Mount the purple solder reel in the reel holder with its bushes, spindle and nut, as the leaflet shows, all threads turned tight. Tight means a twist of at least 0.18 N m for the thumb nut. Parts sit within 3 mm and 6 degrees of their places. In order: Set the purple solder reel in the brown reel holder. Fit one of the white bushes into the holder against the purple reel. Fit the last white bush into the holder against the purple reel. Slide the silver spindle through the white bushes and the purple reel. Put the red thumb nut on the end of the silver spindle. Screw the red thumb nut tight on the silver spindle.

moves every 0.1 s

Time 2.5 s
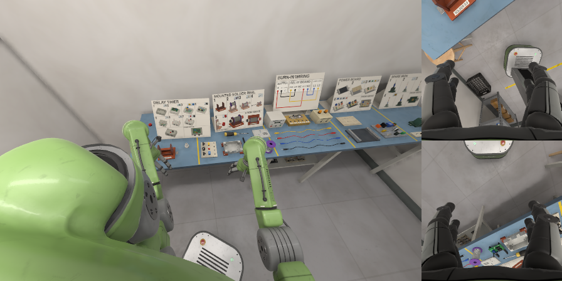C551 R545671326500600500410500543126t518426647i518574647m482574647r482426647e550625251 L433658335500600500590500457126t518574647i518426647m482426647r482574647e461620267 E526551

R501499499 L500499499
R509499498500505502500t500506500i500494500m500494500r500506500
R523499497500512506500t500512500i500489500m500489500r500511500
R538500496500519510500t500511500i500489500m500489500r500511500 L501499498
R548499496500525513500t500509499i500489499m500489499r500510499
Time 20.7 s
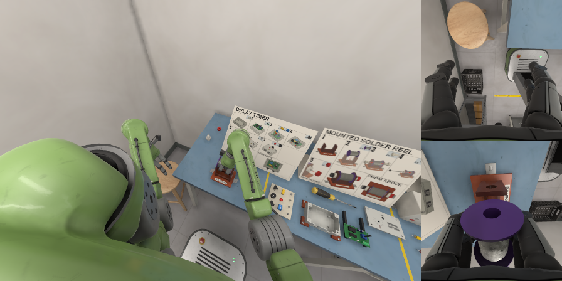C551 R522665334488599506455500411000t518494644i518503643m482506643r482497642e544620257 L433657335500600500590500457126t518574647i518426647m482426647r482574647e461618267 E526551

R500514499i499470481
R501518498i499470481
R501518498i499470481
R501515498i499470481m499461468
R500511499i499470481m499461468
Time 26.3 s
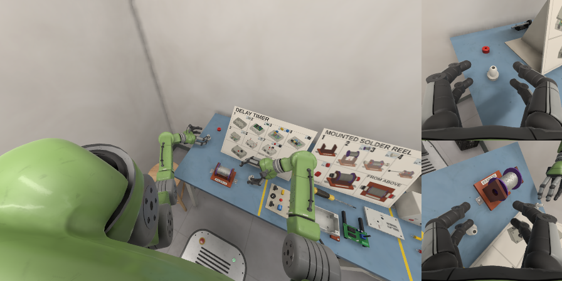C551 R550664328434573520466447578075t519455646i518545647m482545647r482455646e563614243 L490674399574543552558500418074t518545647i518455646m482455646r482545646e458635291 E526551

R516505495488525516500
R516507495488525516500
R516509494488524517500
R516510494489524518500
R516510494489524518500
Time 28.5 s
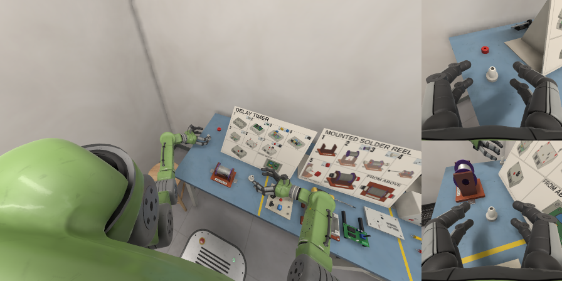C551 R567673324431543558564500576075t519455646i518545647m482545647r482455646e565618232 L493676400574543552557500418074t518545647i518455646m482455646r482545646e458635292 E526551

L518516509
L515514508
L511511506501500500500
L508507504
L504503502500500500500
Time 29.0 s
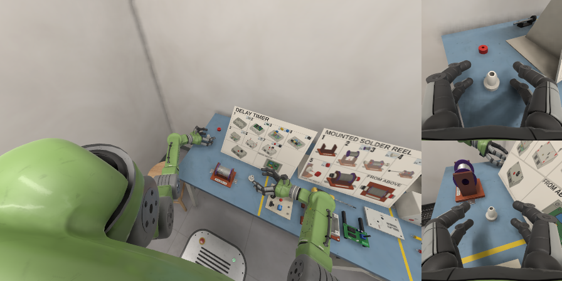C551 R566673324431543558564500576075t519455646i518545647m482545647r482455646e564618231 L499682403574542552557500418074t518545647i518455646m482455646r482545646e460634297 E526551

hold
hold
hold
Lm500516500r500484500
Lm500512502r500488502
Lm500519497r500481497
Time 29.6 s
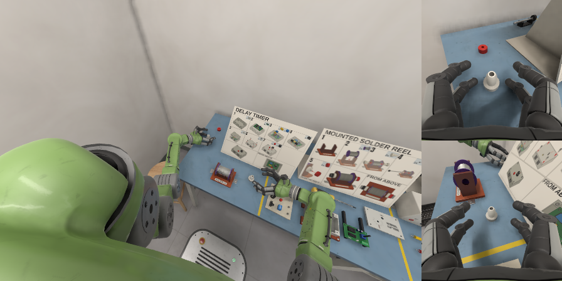C551 R566673324431543558564500576075t519455646i518545647m482545647r482455646e564618231 L499682404574542552557500418074t518545647i518455646m482466647r482534647e460634297 E526551

Lm500519496r500481496
Lm500519495r500481495
Lm500518494r500482494
Lm500518493r500482493
hold
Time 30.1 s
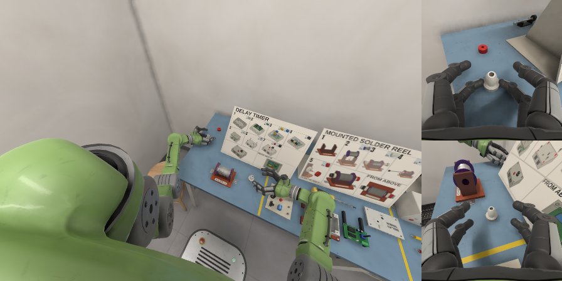C551 R566673324431543558564500576075t519455646i518545647m482545647r482455646e564618231 L499682404574542552557500418074t518545647i518455646m482479644r482520644e460634297 E526551

hold
L500489499
L500479497500501501500
L499475490500503507500
L498478481500506513500
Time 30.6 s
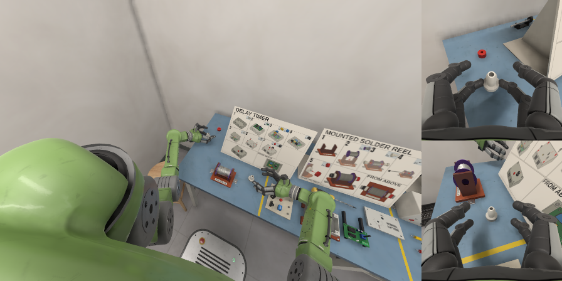C551 R566673324431543558564500577075t519455646i518545647m482545647r482455646e564618231 L499674401573547550555504416074t518545647i518455646m482479644r482520644e460634295 E526551

L497484473500509519500
L496491469500511523500
L496494467500511525500
L496494467500511526500e507499485
L497494466499511526500e507500486
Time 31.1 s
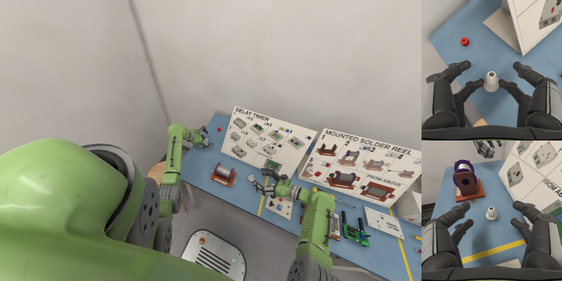C551 R566673324431543558564500576075t519455646i518545647m482545647r482455646e564618232 L496670385554575538533523408074t518545647i518455646m482479644r482520644e463633285 E526551

L497495467499512526500
L497495467499512526500
L497495466499511526500
L498495465499511526500
L499496466499511525500
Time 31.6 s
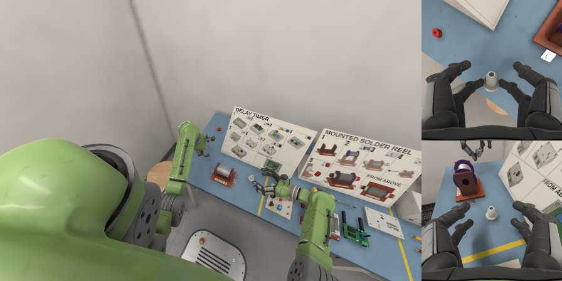C551 R566673324431543558564500577075t519455646i518545647m482545647r482455646e564618232 L494668367521593530501531405074t518545647i518455646m482479644r482520644e466632277 E526551

L501496466499512525500
L503497466499512526500
L506497466499511526500
L509497466499510525500
L514497469499510523500
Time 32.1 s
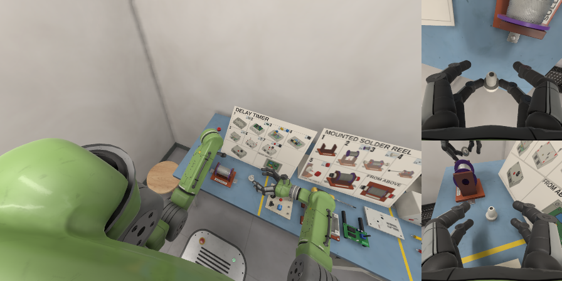C551 R566673324431543558564500576075t519455646i518545647m482545647r482455646e564618232 L495667350484594529470523407074t518545647i518455646m482479644r482520644e468631269 E526551

L518498473499509520500
L521500479499507516500
L521500485499504510500
L513500492499502505500
hold
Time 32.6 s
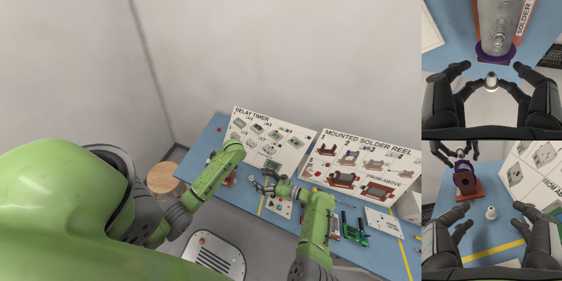C551 R566673324431543558564500576075t518455646i518545647m482545647r482455646e564618232 L504666342467589530458515411074t518545647i518455646m482479644r482520644e472629269 E526551

hold
hold
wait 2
L499500500
hold
hold
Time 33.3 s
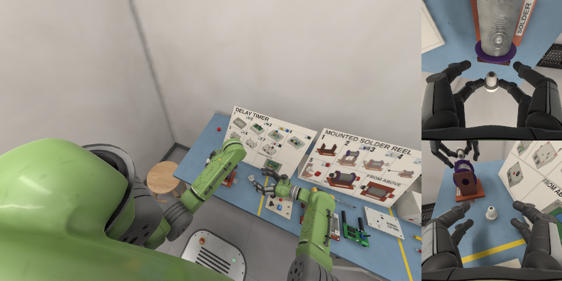C551 R566673324431543558564500576075t519455646i518545647m482545647r482455646e564618232 L503666343467590530458515410074t518545647i518455646m482479644r482520644e473629269 E526551

hold
L500509498
L501517498
L502518498
L502514498501501500500
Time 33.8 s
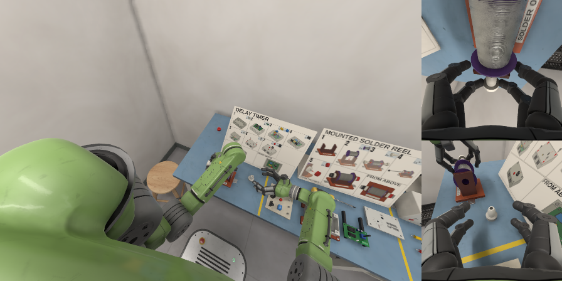C551 R566673324431543558564500576075t519455646i518545647m482545647r482455646e564618232 L504673342467589530458515410074t518545647i518455646m482479644r482520644e472631269 E526551

L503510497
L504506496
L506502496
L507500496
L507499496
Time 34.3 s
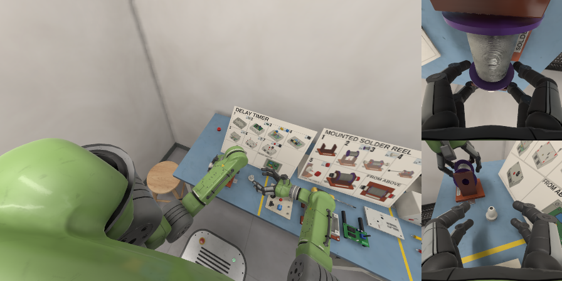C551 R566673324431543558564500576075t519455646i518545647m482545647r482455646e564618232 L507675341467589531457515411074t518545647i518455646m482479644r482520644e473631269 E526551

L507499495499500499500
L506498496496500493500
L503497498493500486500e494500499
L501496499492500482500
L500495499492500482500
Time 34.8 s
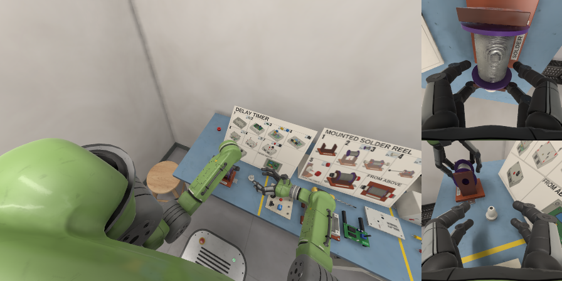C551 R566673324431543558564500576075t519455646i518545647m482545647r482455646e564618232 L510674339486597522460515409074t518545647i518455646m482479644r482520644e471630268 E526551

L499495499492500482500
L499496500492500483500
L499496500493500485500
L499497500495500489500
L501499499499500499500
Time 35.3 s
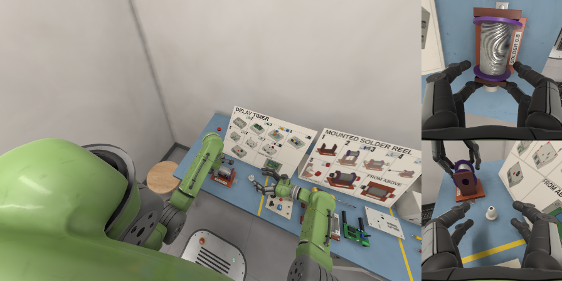C551 R566673324431543558564500576075t519455646i518545647m482545647r482455646e564618232 L511672339510599511464514408074t518545647i518455646m482480644r482520644e468629267 E526551

L503501497504500509500
L504501497505500510500
L504500497503500507500
L504500497
L504500498501500501500
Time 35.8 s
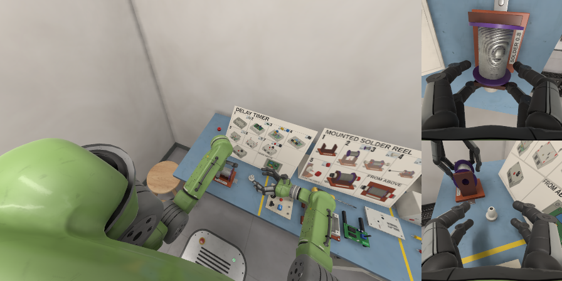C551 R567673324431543558564500576075t519455646i518545647m482545647r482455646e565618232 L512673338498599516462514409074t518545647i518455646m482480644r482520644e469629268 E526551

L503499498
hold
hold
Lm500495500r500505500
Lm500488500r500512500
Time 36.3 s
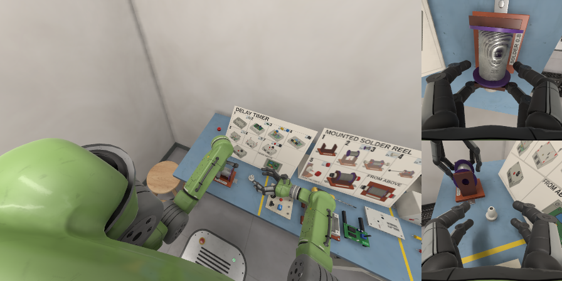C551 R567673324431543558564500576075t519455646i518545647m482545647r482455646e564618232 L512673338498599516462514409074t518545647i518455646m482479644r482521644e469629268 E526551

Lm500489499r500511499
L500500499m500488499r500511499
Lm500494500r500512499
Lm500498500r500511499
Lm500501502r500502502
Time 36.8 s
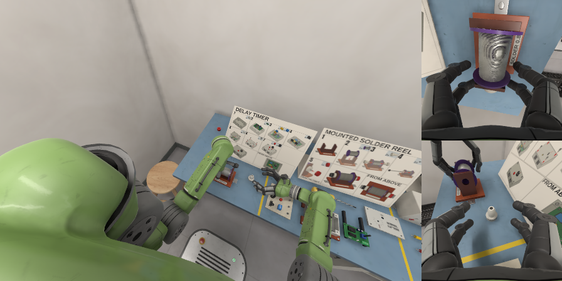C551 R566673324431543558564500576075t519455646i518545647m482545647r482455646e564618232 L512673338498599516462514409074t518545647i518455646m482466644r482538642e469629268 E526551

Lr500497503
Lm500501502r500494503
Lr500496502
Lm500501501
Lr500499501
hold
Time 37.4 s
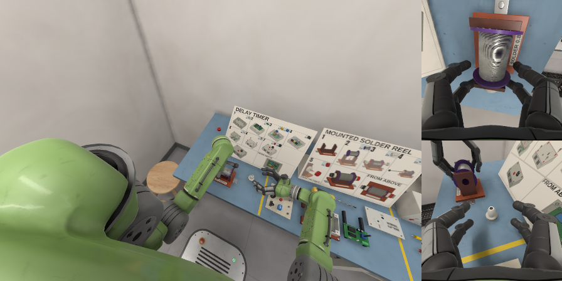C551 R566673324431543558564500576075t519455646i518545647m482545647r482455646e564618232 L512673338498599516462514409074t518545647i518455646m482467646r482533646e469629268 E526551

L494499502
L488499505
L485499506
L486499506
L491499503
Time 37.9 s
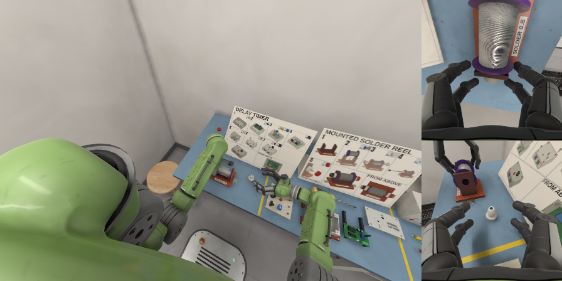C551 R566673324431543558564500576075t519455646i518545647m482545647r482455646e564618232 L507673341499599516462514409074t518545647i518455646m482467646r482533646e468630267 E526551

hold
hold
hold
Lm500510502r500489501
Lm500509502r500491502
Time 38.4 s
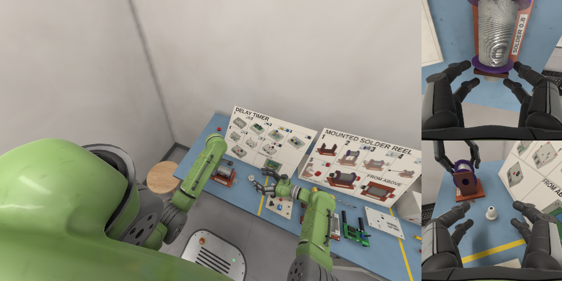C551 R566673324431543558564500576075t519455646i518545647m482545647r482455646e564618232 L506673341498599516462514409074t518545647i518455646m482471647r482529647e468630267 E526551

Lm500510502r500490502
Lm500512500r500488500
Lm500513499r500487499
Lm500512498r500488498
hold
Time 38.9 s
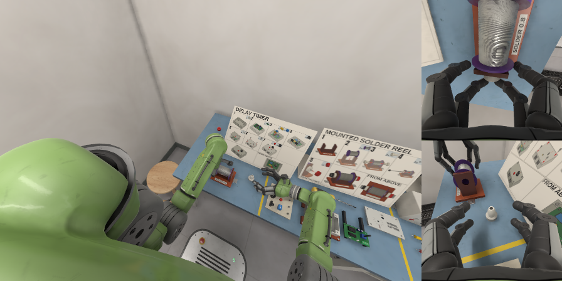C551 R566673324431543558564500576075t519455646i518545647m482545647r482455646e564618232 L506673341498599516462514409074t518545647i518455646m482488647r482512647e468630267 E526551

hold
hold
L503500498
L508500496
L509499495
L508499495
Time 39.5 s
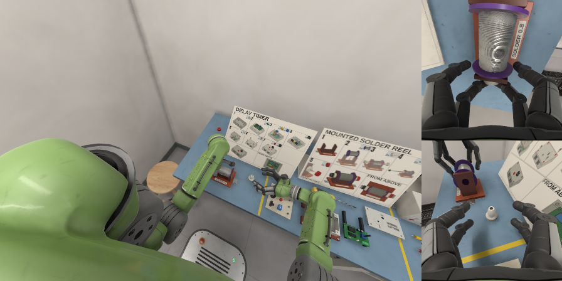C551 R566673324431543558564500576075t519455646i518545647m482545647r482455646e564618232 L509673340498599516462514409074t518545647i518455646m482490647r482510647e469629268 E526551

hold
hold
hold
L482491508t500494500i500506500m500483500r500517500
L464482519t500489500i500512500
